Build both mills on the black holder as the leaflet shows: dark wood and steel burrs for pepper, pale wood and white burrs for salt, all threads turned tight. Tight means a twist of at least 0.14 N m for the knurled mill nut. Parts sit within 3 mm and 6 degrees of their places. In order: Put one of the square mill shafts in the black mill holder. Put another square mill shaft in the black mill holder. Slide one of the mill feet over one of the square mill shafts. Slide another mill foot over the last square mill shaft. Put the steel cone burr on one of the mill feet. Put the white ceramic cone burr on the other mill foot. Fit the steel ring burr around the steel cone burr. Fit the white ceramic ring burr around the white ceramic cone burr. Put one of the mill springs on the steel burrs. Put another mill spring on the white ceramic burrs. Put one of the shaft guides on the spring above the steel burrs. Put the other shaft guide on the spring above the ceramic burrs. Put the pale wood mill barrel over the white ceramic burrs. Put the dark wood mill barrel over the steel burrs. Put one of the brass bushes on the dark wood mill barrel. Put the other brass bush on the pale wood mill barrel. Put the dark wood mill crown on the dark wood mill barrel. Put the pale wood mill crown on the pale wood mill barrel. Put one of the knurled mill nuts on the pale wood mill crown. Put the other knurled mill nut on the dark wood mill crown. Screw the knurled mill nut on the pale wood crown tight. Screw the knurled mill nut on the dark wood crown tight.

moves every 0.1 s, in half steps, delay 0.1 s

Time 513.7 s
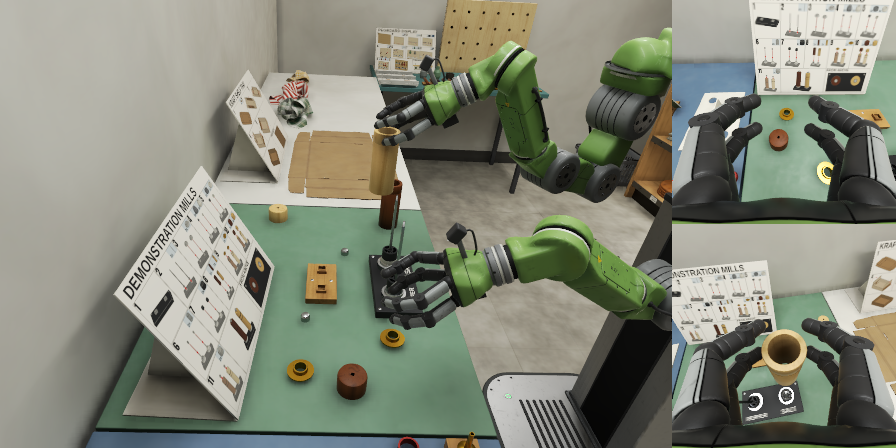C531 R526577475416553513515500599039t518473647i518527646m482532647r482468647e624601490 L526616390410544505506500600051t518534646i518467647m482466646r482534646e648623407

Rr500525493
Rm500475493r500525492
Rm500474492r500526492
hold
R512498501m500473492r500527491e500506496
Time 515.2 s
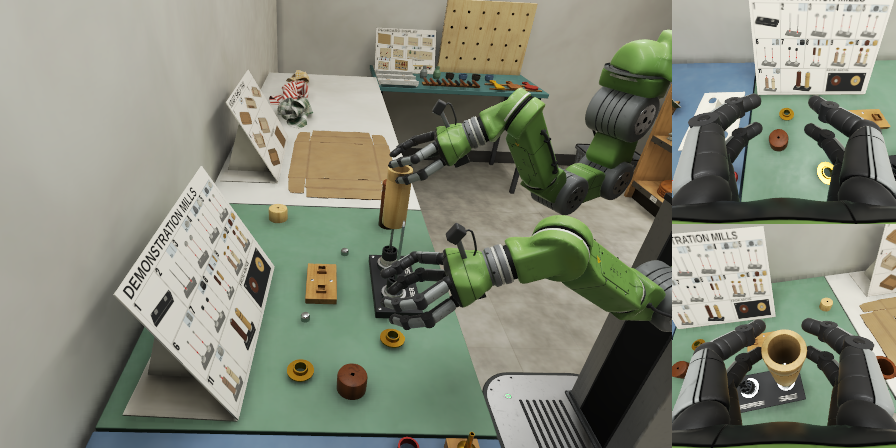C531 R535599473416553513515500599039t518473647i518527646m482531647r482469647e637618494 L526616390410544505506500600051t518534646i518467647m482466646r482534646e648624407

R502564502r500534488
R500548504498500500500m500466488r500535487
R499530508494500499500m500465487
R495520507495500494500r500536486
R488514499499500488500m500464487
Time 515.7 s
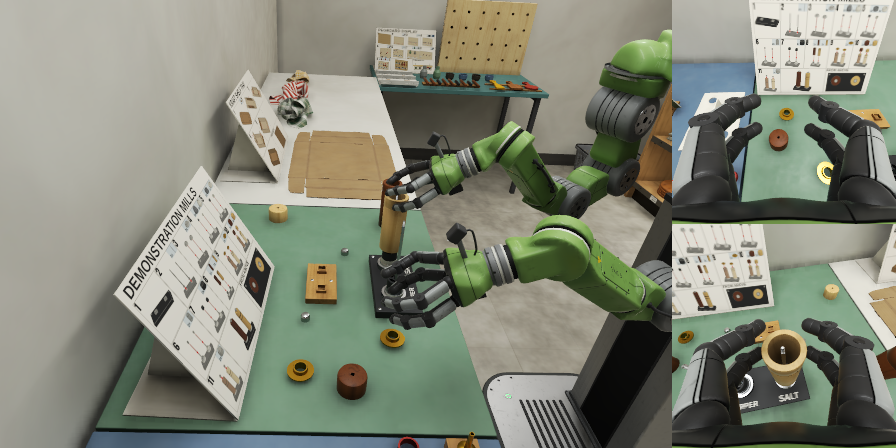C531 R535614474416553512515502599039t518473647i518527646m482531647r482469647e642626498 L526616390410544505506500600051t518534646i518467647m482466646r482534646e648624407

R491510491507500489500m500464486r500537486
R501506486514500499500m500463486
R512504485513500509500r500538485
R521500490508500515500m500462485
R524500501500500516500r500539484
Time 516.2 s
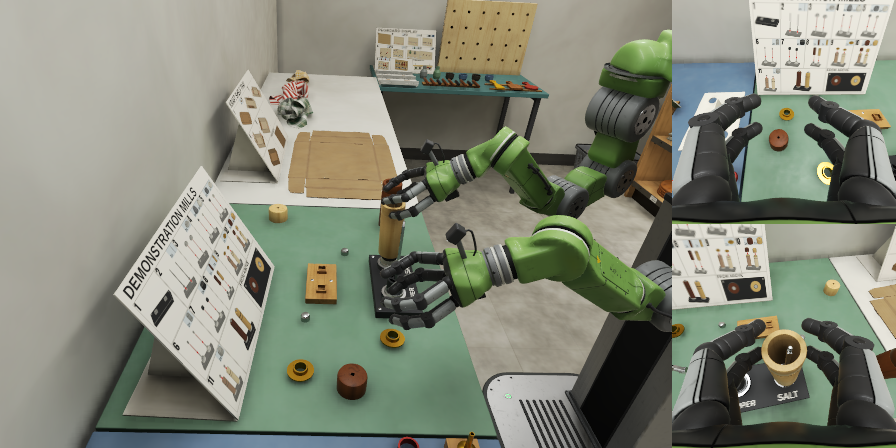C531 R534617472418555516515495599039t518473647i518527646m482531647r482469647e641625496 L526616390410544505506500600051t518534646i518467647m482466646r482534646e648624407

R521502512492498515500m500461484
R512502521487500509500r500540484
R501502524484500500500m500460484
R490502519485500492500
R483504512492500485500
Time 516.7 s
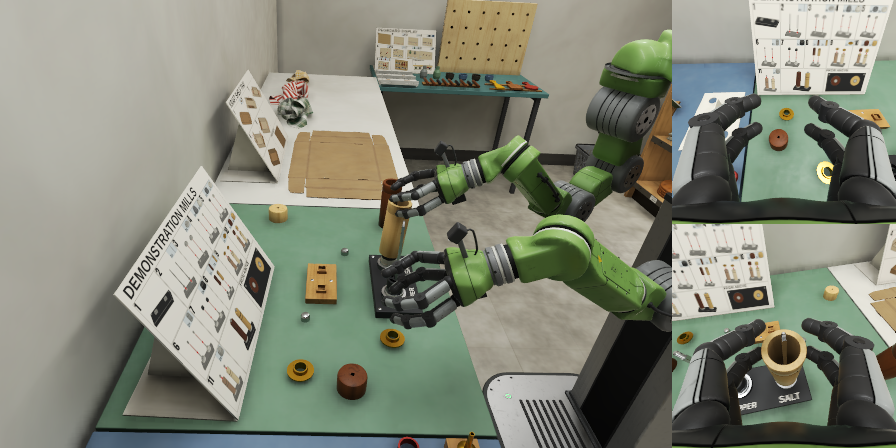C531 R538617474413548512515504599039t518473647i518527646m482531647r482469647e647630500 L526615390410544505506500600051t518534646i518467647m482466646r482534646e648624407

R480506500500500484500
R483506490508500485500
R492506485513498491500
R504508485512498501500
R511510493507500509500
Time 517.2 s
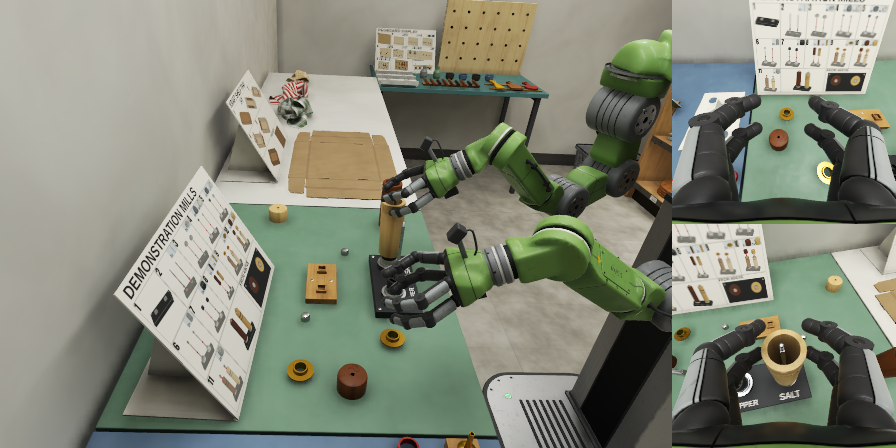C531 R534618474419557512515501599039t518473647i518527646m482531647r482469647e640625497 L526616390410544505506500600051t518534646i518467647m482466646r482534646e648624407

R514510502499500508500
R509508507497500506500
hold
R504500502
hold
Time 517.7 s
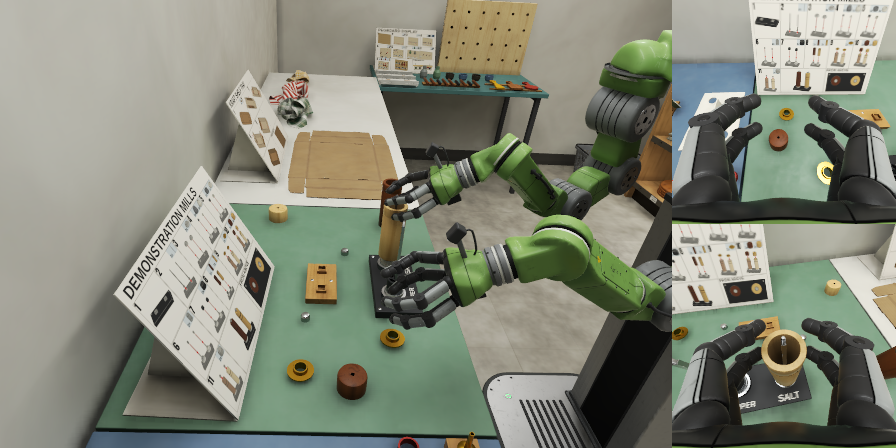C531 R535619474416553513515500599039t518473647i518527646m482531647r482469647e644628498 L526616390410544505506500600051t518534646i518467647m482466646r482534646e648624407

hold
Re489510493
Re489510493
R500504502
R500514502
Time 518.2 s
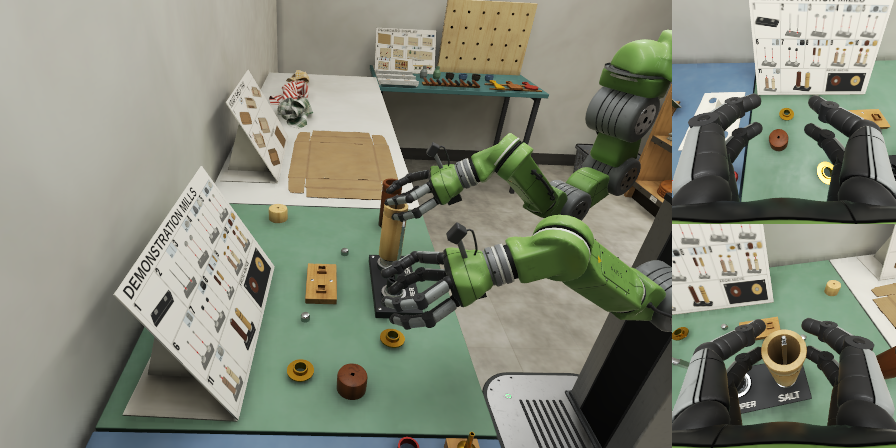C531 R536619473416552513515500599039t518473647i518527646m482531647r482469647e644629498 L526615390410544505506500600051t518534646i518467647m482466646r482534646e648624407

R501516506498500498500
R499510510494500499500
R495504507495500494500
R490504501501500490500
R491502493507500491500
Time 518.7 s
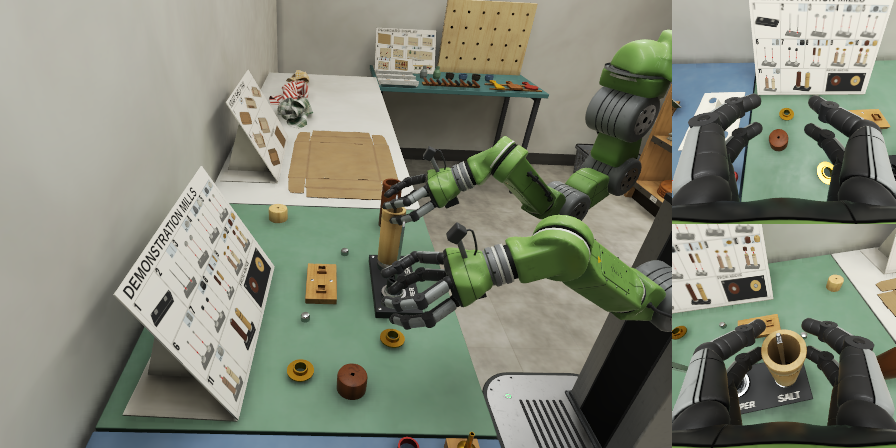C531 R535622475417555512515502599039t518473647i518527646m482531647r482469647e644630499 L526615390410544505506500600051t518534646i518467647m482466646r482534646e648624407

R500502484512500499500
R512502483513500507500
R521502490509500513500
R522500502500500516500
R519500512492498515500
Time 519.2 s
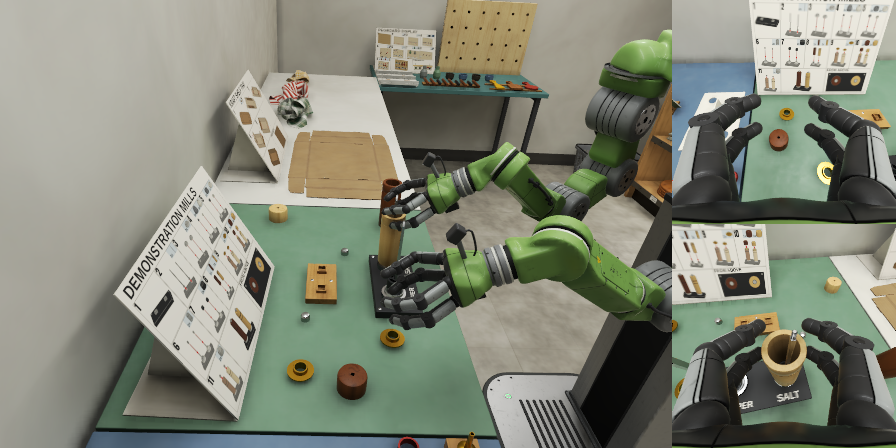C531 R535623471417553516516494599039t518473647i518527646m482531647r482469647e644630497 L526616390410544505506500600051t518534646i518467647m482466646r482534646e648624407

R512502521487498509500
R503502524484500502500
R492502519485500494500
R483500512491500487500
R482500500500500484500
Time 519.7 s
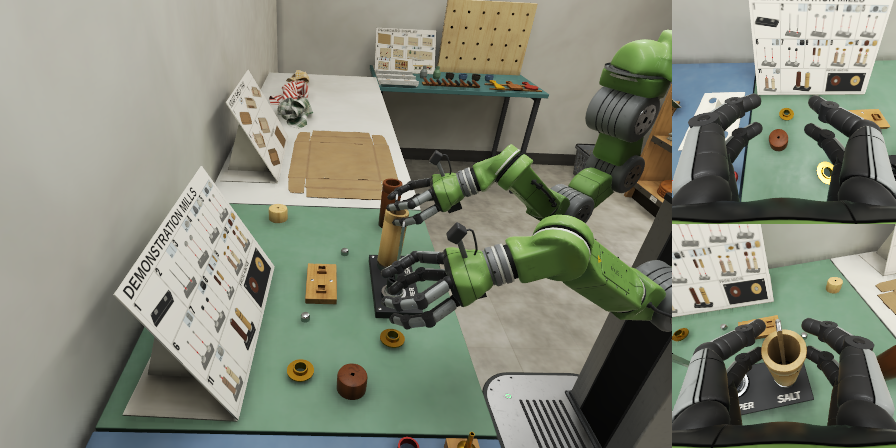C531 R537624475414550510515506599039t518473647i518527646m482531647r482469647e648633501 L526615390410544505506500600051t518534646i518467647m482466646r482534646e648624407

R485498490508500485500
R492500483515500490500
R502500482516500498500
R513502487511500507500
R518504498503500514500
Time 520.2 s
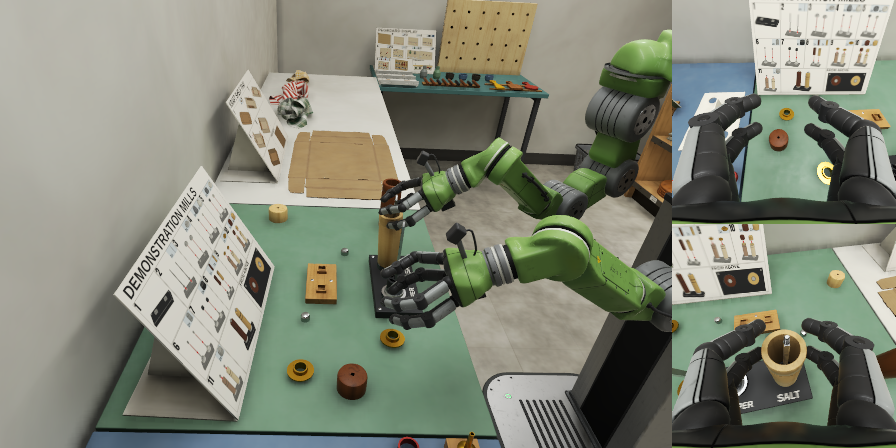C531 R533625473419557515515497599039t518473647i518527646m482531647r482469647e641628497 L526616390410544505506500600051t518534646i518467647m482466646r482534646e648624407

R515506506497500510500
R507506511492500505500
R501506510492500499500
R499506506
hold
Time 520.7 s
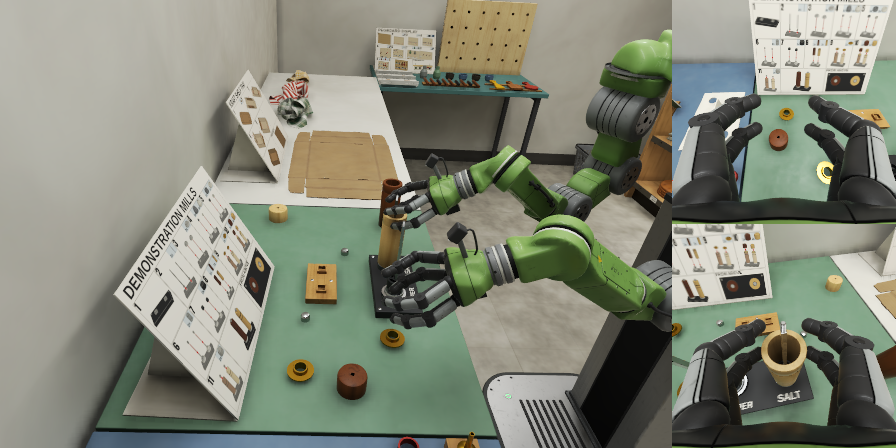C531 R536625473416552513516500599039t518473647i518527646m482531647r482469647e646631499 L526615390410544505506500600051t518534646i518467647m482466646r482534646e648624407

hold
hold
Rt500493500i500507500m500466486r500534486
Rt500488500i500512500m500472489r500529489
Rt500485500i500515500m500477491r500523491
Rm500480493r500521492
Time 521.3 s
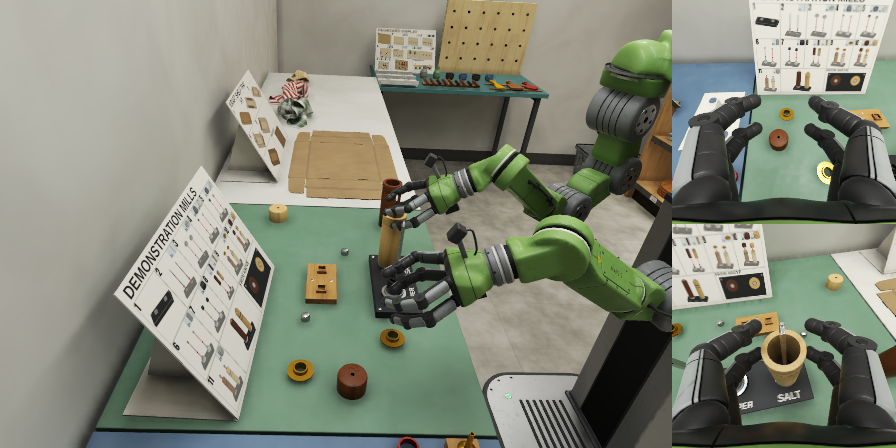C531 R535625474416553513516500599051t518466647i518533646m482531646r482468646e646631499 L526616390410544505506500600051t518534646i518467647m482466646r482534646e648624407

Rm500482494r500519494
Rm500484496r500517495
Rm500486497r500515496
Rm500488498r500513497
Rm500490498r500511498
Rm500492499r500509499
Rm500494499r500506499
Rm500496500r500504500
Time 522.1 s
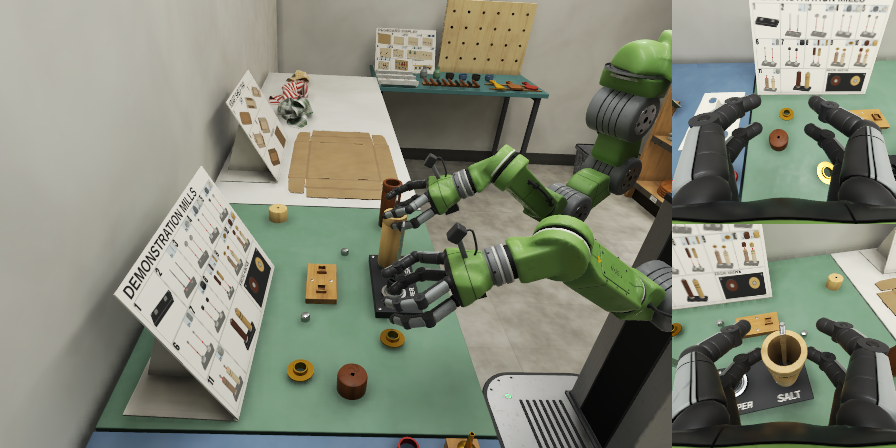C531 R535625474416553513516500599071t518456647i518543646m482532645r482468645e646631499 L526615390410544505506500600051t518534646i518467647m482466646r482534646e648624407

Rm500498501r500502500
Rm500500501r500500501
Rm500502501r500499501
Rm500504501r500497501
Rm500505500r500495500
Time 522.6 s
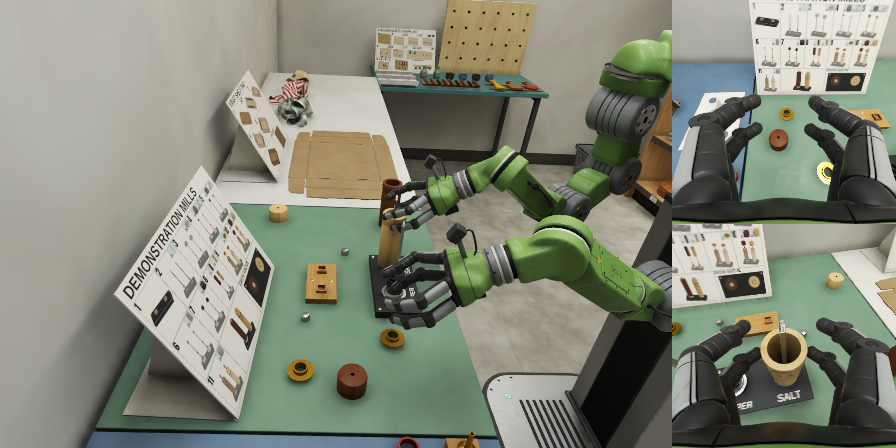C531 R535626474416553513516500599071t518456647i518543646m482534647r482466646e646631499 L526616390410544505506500600051t518534646i518467647m482466646r482534646e648624407

Rm500507500r500492500
Rm500507500r500493500
Rr500495500
hold
hold
hold
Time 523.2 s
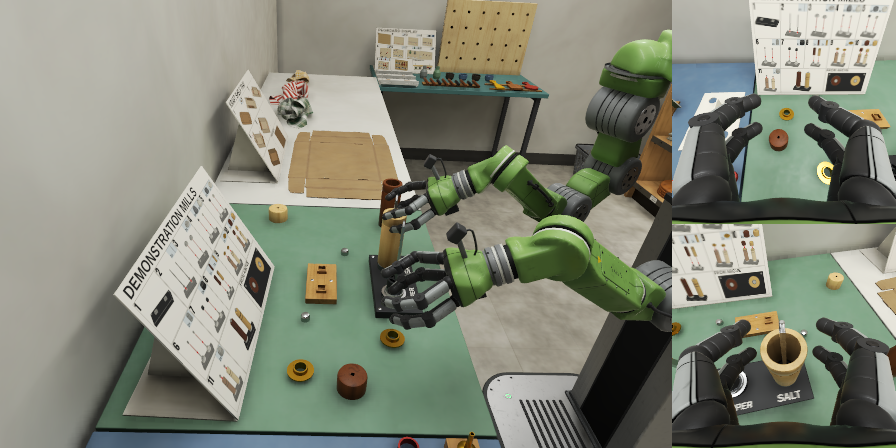C531 R535626474416553513516500599071t518456647i518543646m482543647r482457646e646631499 L526616390410544505506500600051t518534646i518467647m482466646r482534646e648624407

hold
hold
R500498502
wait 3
R518488498
R536476496
R550460499500496500500
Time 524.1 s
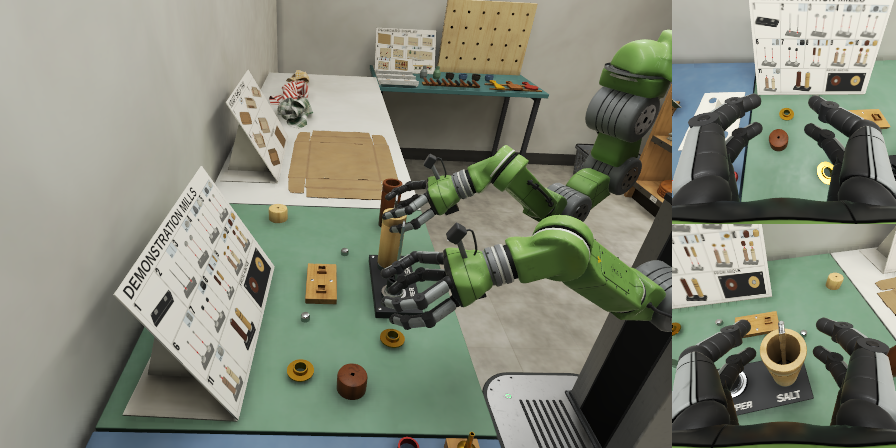C531 R536625474416553513516500599071t518456647i518543646m482543647r482457646e646631499 L526616390410544505506500600051t518534646i518467647m482466646r482534646e648624407

R553446508500492500500
R538434534500486500500
R516424559500478500500
R504420574500472500500
R500420578500470500500
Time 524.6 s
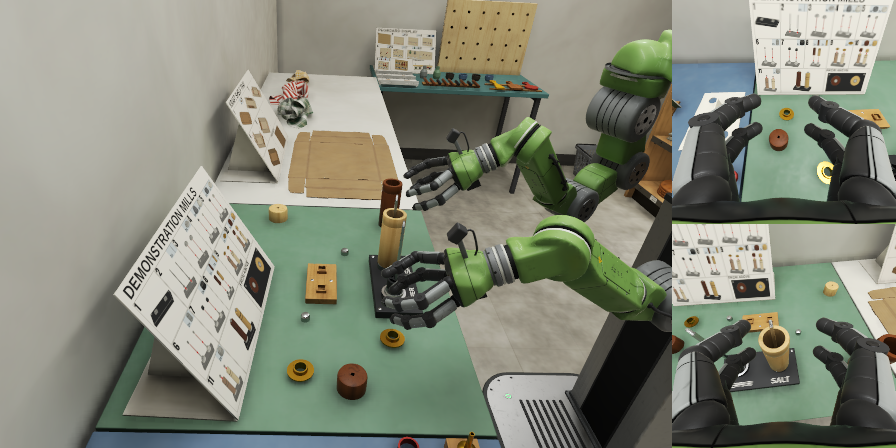C531 R546611479415553504505500600072t518456647i518543646m482543647r482457646e651629503 L526615390410544505506500600051t518534646i518467647m482466646r482534646e648624407

R499428585500468500500
R498444591500466500500
R500476593500464500500
R500508593500462500500
R499542589500464500500
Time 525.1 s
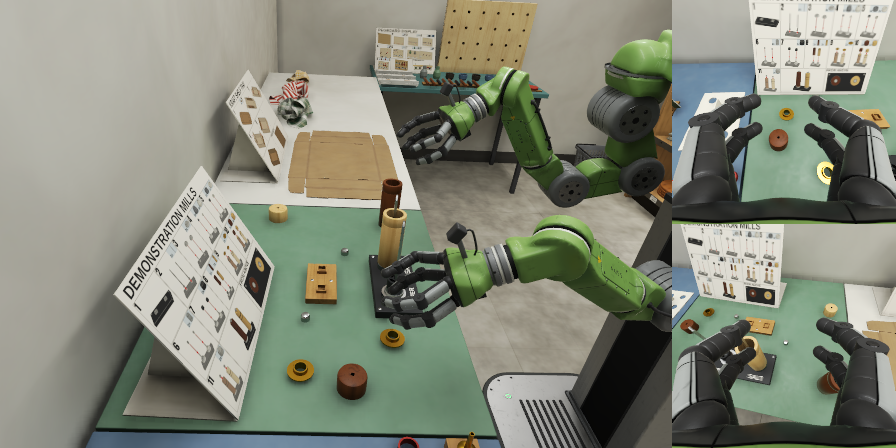C531 R545596501418553479475500597072t518456647i518543646m482544647r482457646e647621513 L526615390410544505506500600051t518534646i518467647m482466646r482534646e648624407

R499564583500468500500
R500576576500470500500
R500578574500470500500
R499576570500472500500
R499570564500474500500
